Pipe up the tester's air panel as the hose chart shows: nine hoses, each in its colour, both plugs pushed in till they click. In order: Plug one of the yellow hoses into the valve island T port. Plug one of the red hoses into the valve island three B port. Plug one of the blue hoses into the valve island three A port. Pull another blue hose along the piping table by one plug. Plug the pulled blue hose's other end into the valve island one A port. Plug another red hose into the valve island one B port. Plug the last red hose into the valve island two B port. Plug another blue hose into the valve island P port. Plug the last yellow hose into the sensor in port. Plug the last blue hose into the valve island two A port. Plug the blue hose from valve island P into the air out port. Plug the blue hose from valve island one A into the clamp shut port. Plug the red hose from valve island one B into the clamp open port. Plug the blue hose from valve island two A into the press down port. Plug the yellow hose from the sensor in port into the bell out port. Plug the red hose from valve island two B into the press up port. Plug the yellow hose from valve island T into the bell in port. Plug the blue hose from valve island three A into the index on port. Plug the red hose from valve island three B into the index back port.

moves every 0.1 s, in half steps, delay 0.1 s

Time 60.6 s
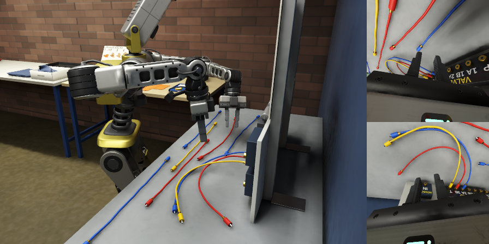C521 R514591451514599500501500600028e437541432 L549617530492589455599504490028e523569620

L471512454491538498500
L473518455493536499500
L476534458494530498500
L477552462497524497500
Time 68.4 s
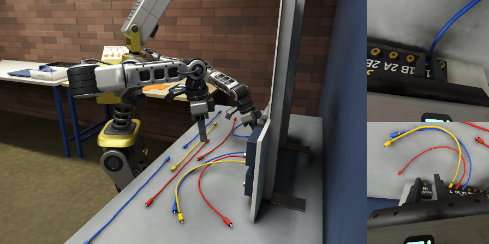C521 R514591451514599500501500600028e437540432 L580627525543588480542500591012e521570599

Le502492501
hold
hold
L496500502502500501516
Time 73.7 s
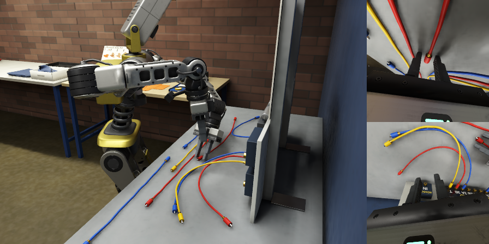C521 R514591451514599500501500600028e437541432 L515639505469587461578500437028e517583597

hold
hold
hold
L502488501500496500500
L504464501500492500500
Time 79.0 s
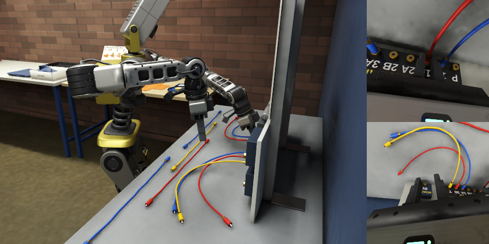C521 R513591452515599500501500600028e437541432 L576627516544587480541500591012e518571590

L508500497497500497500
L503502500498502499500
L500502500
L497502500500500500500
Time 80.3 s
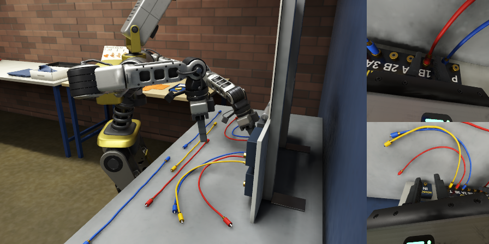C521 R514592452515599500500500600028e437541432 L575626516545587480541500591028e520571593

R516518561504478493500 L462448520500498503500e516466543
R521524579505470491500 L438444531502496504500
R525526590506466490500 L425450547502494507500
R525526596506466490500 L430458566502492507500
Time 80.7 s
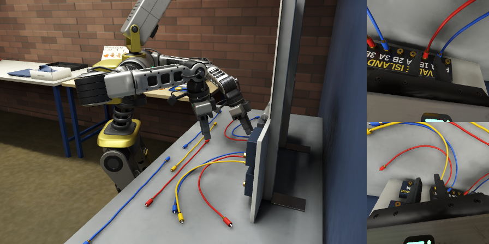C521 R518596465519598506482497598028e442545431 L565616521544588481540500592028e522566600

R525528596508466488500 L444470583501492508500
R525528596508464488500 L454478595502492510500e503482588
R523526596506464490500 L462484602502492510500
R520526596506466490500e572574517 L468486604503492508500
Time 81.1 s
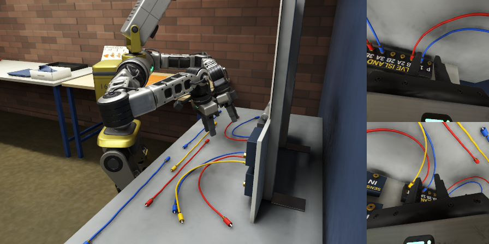C521 R524602489524595518454495589028e459564430 L553609542539591484534502594028e524561623

R517526597506466490500e568560522 L469486606503492508500
R514526597509464489500e565560529 L469486606503492508500
R508526597509464489500 L469488606502490510500
R503526598506466490500 L471486604501490508500
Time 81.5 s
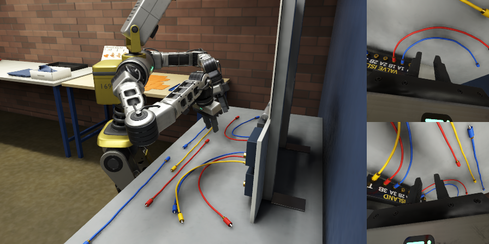C521 R527608509525592530433495574028e473578436 L547606565535593488528502596028e519560643

R496526600506466490500 L468486604502492507500
R490528600506466490500 L468486604503492508500
R487534597506466490500 L469486606503492508500
R488540593506470490500 L469486606502492507500
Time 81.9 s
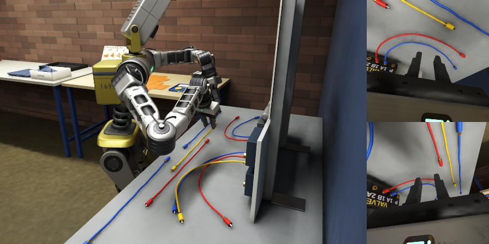C521 R525614531523589540416498554028e484589447 L540603587531595491522502598028e508559662

R493552578507476492500 L469486606501492508500e422488581
R498566557504484495500 L468486604502492510500
R502568534 L469484603503492508500
R503558518501498498500 L469486603502492507500
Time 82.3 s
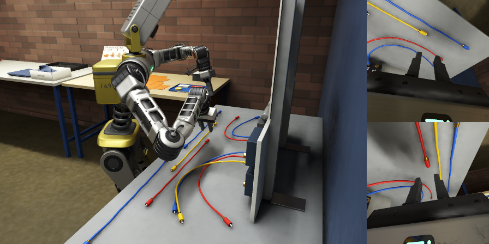C521 R525627544521587545410500543028e487598455 L533600609527596494516502599028e490557678

R503538508 L469486603502492507500
L469486603502492507500
L469484603503492508500
L471484604502492510500
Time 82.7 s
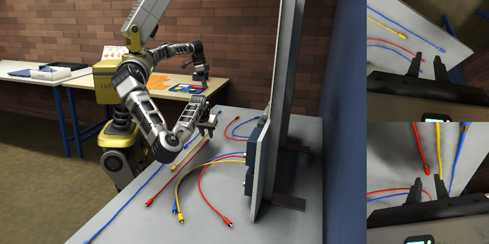C521 R525632545521586546410500543028e485600455 L527597631522597496510502599028e468557687

L469486603501492508500
L469486603502492507500
R500500500 L470486596503492505500
L476488583503494505500
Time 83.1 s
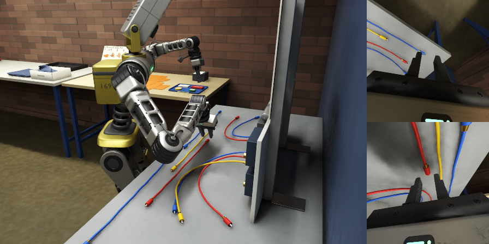C521 R525632545522586546410500543028e485600455 L520593653517598498505501600028e450556690

L481490568500494506500
L482492561500496506500
L488494545502496504500e482504500
L494496522e494506500
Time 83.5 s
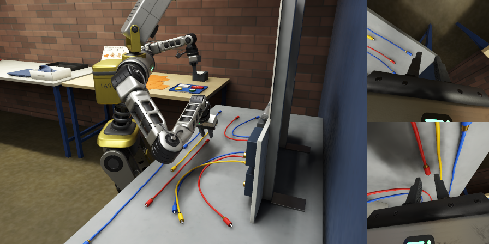C521 R525632545522586545410500543028e485601455 L516592666514599499501501600028e443556689

Le499504502
L500500500
hold
R500508500
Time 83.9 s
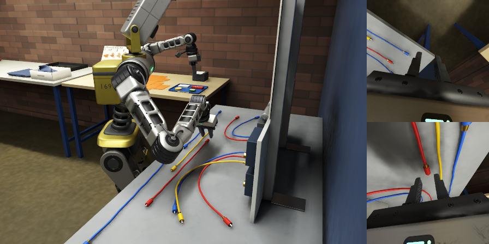C521 R525632545522586545410500543028e485601455 L516591666514599499501500600028e443557689

R500518500500502500500
R499524502
R499526502500502500500
R500524500
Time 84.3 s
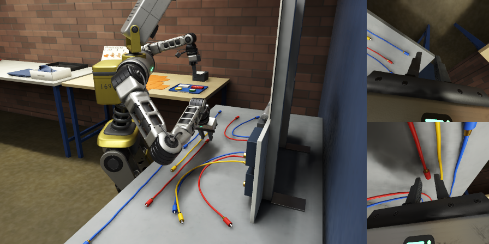C521 R525636545522586545410500544028e484602455 L516591666514599500501500600028e443557689

R500518500
R500510500
R500506500
hold
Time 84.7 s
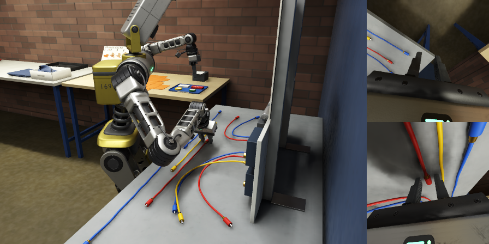C521 R525639545522586545410500544028e483603455 L516591666514599500501500600028e443557689

hold
R500502500499500502472
hold
hold
hold
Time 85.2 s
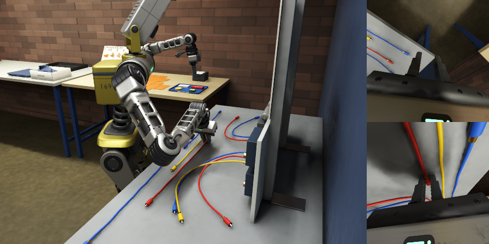C521 R525639545522587545410500544013e483603456 L516591666514599500501500600028e443557689

R500498500500502500500
R501476498500506500500
R504452495500512500500
R510446488500522500500
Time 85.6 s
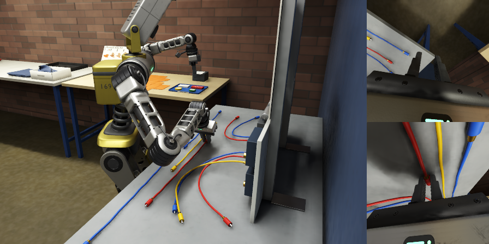C521 R525637545523587544411500546012e483603456 L516591666514599500501500600028e443557689

R516454482500532500500
R520460477500538500500
R518464479500538500500
R520470477498538499500
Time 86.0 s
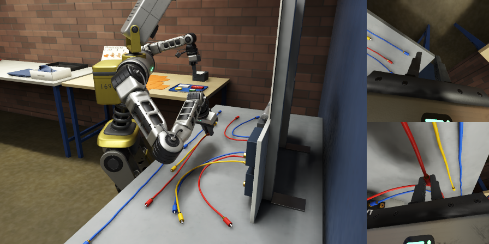C521 R528627541532587539423500564012e486601456 L516591666514599500501500600028e443557689

R519474474498540499500
R522478471500540500500
R523480470500538500500
R522484469500538500500
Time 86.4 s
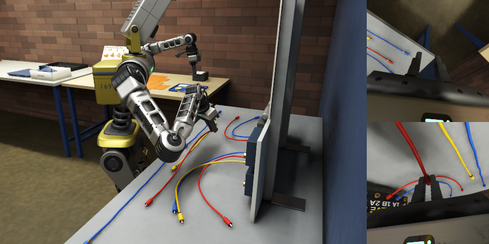C521 R533620535542587526447500585012e488601458 L516591666514599500501500600028e443557689

R523488467500538500500
R524492466500538500500
R526492464500538500500
R524494463498540499500
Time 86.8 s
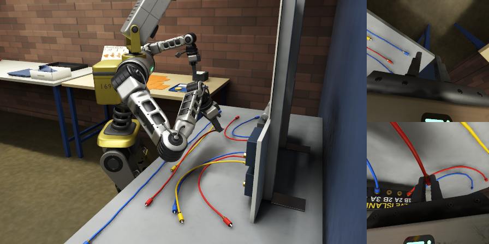C521 R538618528548587514473500596012e490601459 L516591666514599500501500600028e443557689

R524496463498540499500
R524498463500538500500
R526498461500538500500
R526498461500538500500
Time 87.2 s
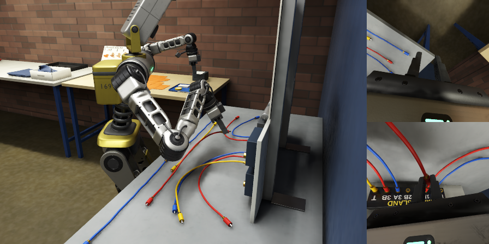C521 R543617520550587499502500600012e491601461 L516591666514599500501500600028e443557689

R526500461500538500500
R530506460500538500500
R534512458500538500500e507496504
R540524460500530500500
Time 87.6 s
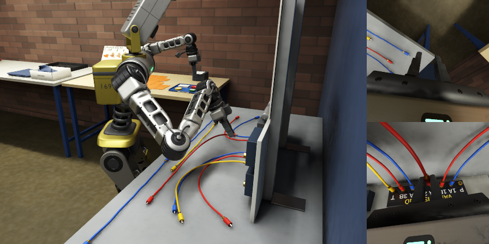C521 R548618512548587487527500596012e492602462 L516591666514599500501500600028e443557689

R546536466498518499500
R541538474498508499500
R531534482
R518520492
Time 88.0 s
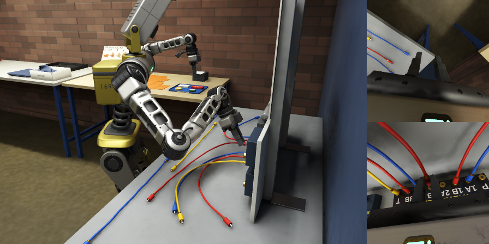C521 R557624505546586479541500591012e492602462 L516591666514599500501500600028e443557689

hold
hold
hold
R508502494502500501500
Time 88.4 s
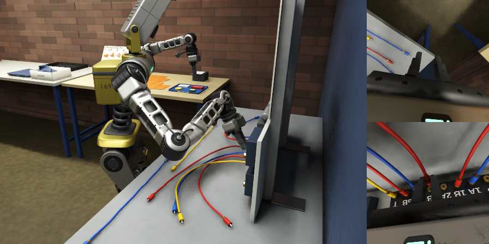C521 R560627504546586479541500591012e492602462 L516591666514599500501500600028e443557689

R519502487502500504500
R523502486502500504500
R520500489
R518500492502498501500
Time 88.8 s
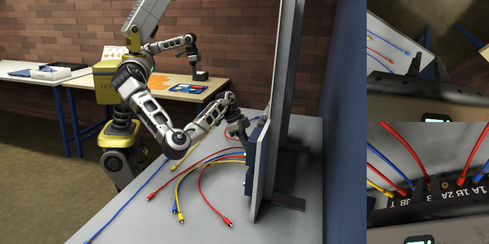C521 R564627501544588480541500591012e493601462 L516591666514599500501500600028e443557689

R515500492
R514500493500500500500
R515500495
R518500492498500499500
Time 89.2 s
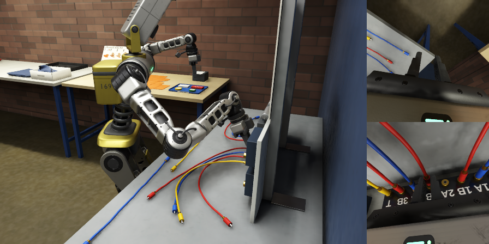C521 R566627500543588480541500591013e493600462 L516591666514599500501500600028e443556689

R522500490498500496500
R526500488
R530500486498502493500
hold
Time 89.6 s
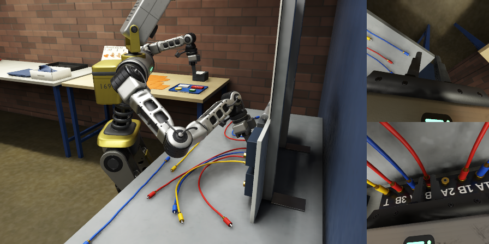C521 R568627499543588480541501591012e494600463 L516591666514599499501500600028e443556689

hold
R512500495500500497500
R504502498501500498500
R500502500
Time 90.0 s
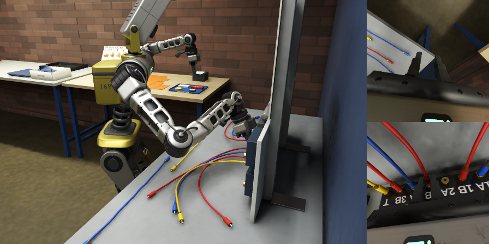C521 R568627499543588480541501591012e494600463 L516591666514599499501500600028e443557689

R497502500
hold
hold
R499502502500500503516
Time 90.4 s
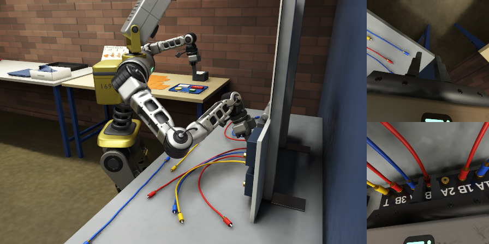C521 R568627499544587480541500591012e494600462 L516591666514599500501500600028e443557689

hold
hold
R500498500
R497494500 L501500496500502500500
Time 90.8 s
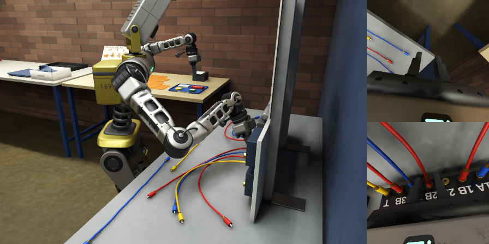C521 R568627499543588480541500591028e494600463 L516591666514599500501500600028e443557689

R486476507 L503504476498510499500
R473454513500498500500 L504510453497520497500
R448444524502494504500e506482490 L507514434494530495500
R427444527502490510500e505464473 L507516422493534496500
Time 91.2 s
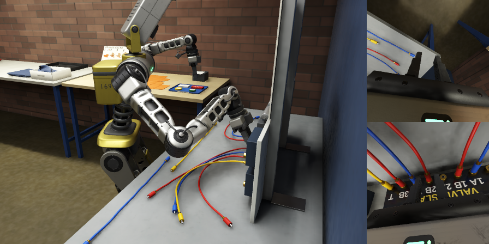C521 R562619502543589482539500592028e495598462 L517593658515599495514502599028e445556690

R417448505502486513500e494444449 L508516414493536496500
R417454473503484515500e473428427 L509516413491538495500
R426462442503484515500e450420414 L508516412491538495500
R435466422503484515500e427424413 L506516413491538495500
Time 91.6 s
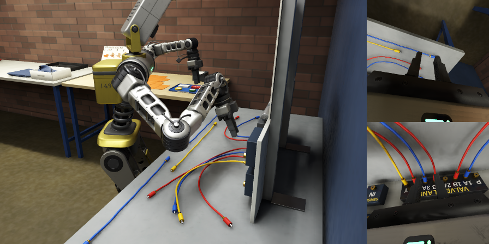C521 R545609498536592487529502596028e490584448 L519597639516598486541507591028e454556690

R441468415505486515500 L506516413491538495500
R443468413505486515500 L506516413491538495500
R444468412504486514500 L505516415492538493500
R444468412502484513500 L502516415492538493500e564502487
